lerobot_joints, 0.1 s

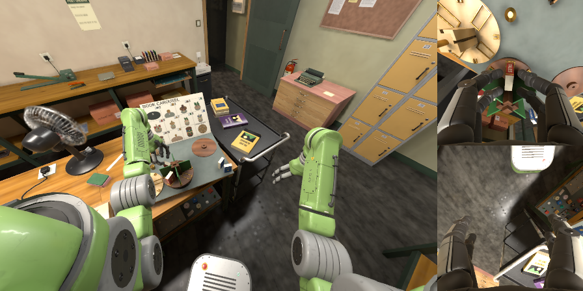R joints 7 -24 96 45 110 160 12, 469 -247 210, 0 0 -100, 0 100 0, 126, tips 18 -74 147, 18 74 147, -18 74 147, -18 -74 147. L joints 28 4 80 22 129 147 -94, 503 379 181, -4 -18 -98, 99 -17 -1, 24, tips 19 20 147, 18 -20 147, -18 -20 146, -18 20 147. Torso joints 842. Base. Head 10 48. Camera 112 15 787, 66 12 -75, 17 -98 0
{"right_j1.pos": 7.3, "right_j2.pos": -24.4, "right_j3.pos": 96.0, "right_j4.pos": 45.4, "right_j5.pos": 109.7, "right_j6.pos": 159.7, "right_j7.pos": 12.3, "right_grip.pos": 100, "right_thumb_x.pos": 18.4, "right_thumb_y.pos": -73.8, "right_thumb_z.pos": 146.7, "right_index_x.pos": 18.4, "right_index_y.pos": 73.7, "right_index_z.pos": 146.7, "right_middle_x.pos": -18.4, "right_middle_y.pos": 73.7, "right_middle_z.pos": 146.7, "right_ring_x.pos": -18.4, "right_ring_y.pos": -73.7, "right_ring_z.pos": 146.7, "left_j1.pos": 27.7, "left_j2.pos": 3.9, "left_j3.pos": 80.4, "left_j4.pos": 21.7, "left_j5.pos": 129.0, "left_j6.pos": 147.5, "left_j7.pos": -94.1, "left_grip.pos": 19, "left_thumb_x.pos": 18.5, "left_thumb_y.pos": 20.1, "left_thumb_z.pos": 146.6, "left_index_x.pos": 18.4, "left_index_y.pos": -19.7, "left_index_z.pos": 146.9, "left_middle_x.pos": -18.4, "left_middle_y.pos": -20.4, "left_middle_z.pos": 146.5, "left_ring_x.pos": -18.4, "left_ring_y.pos": 20.2, "left_ring_z.pos": 146.6, "t1.pos": 842.4, "forward.pos": 0.0, "left.pos": 0.0, "turn_left.pos": 0.0, "pan.pos": 10.0, "tilt.pos": 48.1}

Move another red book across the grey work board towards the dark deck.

{"right_j1.pos": 7.3, "right_j2.pos": -24.4, "right_j3.pos": 96.0, "right_j4.pos": 45.4, "right_j5.pos": 109.7, "right_j6.pos": 159.7, "right_j7.pos": 12.3, "right_grip.pos": 100, "right_thumb_x.pos": 18.4, "right_thumb_y.pos": -73.8, "right_thumb_z.pos": 146.7, "right_index_x.pos": 18.4, "right_index_y.pos": 73.6, "right_index_z.pos": 146.7, "right_middle_x.pos": -18.4, "right_middle_y.pos": 73.6, "right_middle_z.pos": 146.7, "right_ring_x.pos": -18.4, "right_ring_y.pos": -73.6, "right_ring_z.pos": 146.7, "left_j1.pos": 28.2, "left_j2.pos": 3.0, "left_j3.pos": 80.3, "left_j4.pos": 26.1, "left_j5.pos": 127.0, "left_j6.pos": 149.5, "left_j7.pos": -82.9, "left_grip.pos": 19, "left_thumb_x.pos": 18.5, "left_thumb_y.pos": 20.0, "left_thumb_z.pos": 146.7, "left_index_x.pos": 18.4, "left_index_y.pos": -19.6, "left_index_z.pos": 146.9, "left_middle_x.pos": -18.4, "left_middle_y.pos": -20.3, "left_middle_z.pos": 146.3, "left_ring_x.pos": -18.4, "left_ring_y.pos": 20.4, "left_ring_z.pos": 146.2, "t1.pos": 842.4, "forward.pos": -0.2, "left.pos": 0.0, "turn_left.pos": 0.0, "pan.pos": 10.0, "tilt.pos": 48.1}
